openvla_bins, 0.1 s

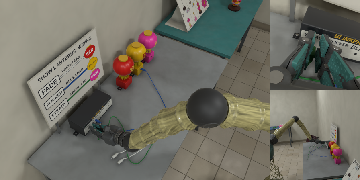R -196 190 1272, -80 -18 57, 54 -63 56, 12. Base. Camera 1142, 1 -66 -75

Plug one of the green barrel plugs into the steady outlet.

126 128 129 128 128 128 15 128 128 128
